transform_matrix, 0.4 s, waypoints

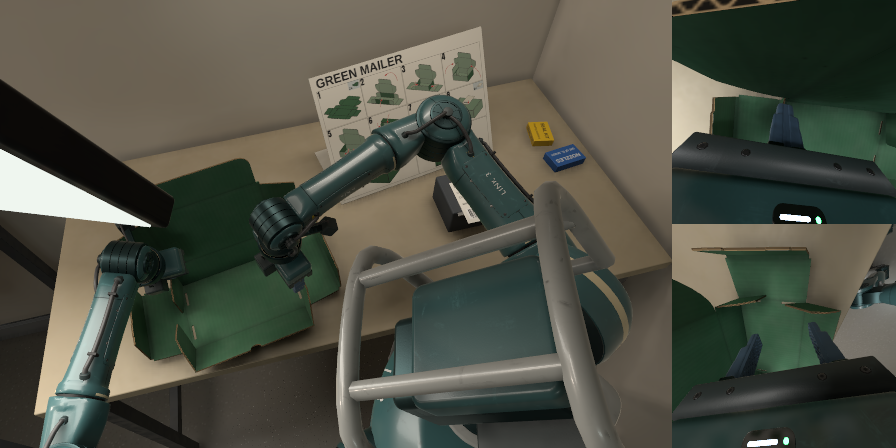R 421 17 130, 19 -4 -98, -98 8 -19, 66. L 600 189 88, 37 -17 -91, -41 -91 0, 0. Base. Camera 20 175 857, 47 -33 -82, -65 -76 -7
right matrix: -0.084 -0.978 0.189 0.421 -0.996 0.077 -0.044 0.017 0.028 -0.192 -0.981 0.130; gripper: 0.066
left matrix: 0.831 -0.413 0.373 0.600 -0.375 -0.911 -0.172 0.189 0.410 0.003 -0.912 0.088; gripper: 0.000
base: 0.000 0.000 0.000

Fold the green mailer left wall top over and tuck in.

right matrix: -0.372 -0.899 0.229 0.388 -0.928 0.359 -0.097 0.012 0.005 -0.249 -0.969 0.113
left matrix: 0.840 -0.410 0.356 0.601 -0.375 -0.912 -0.165 0.190 0.393 0.005 -0.920 0.072
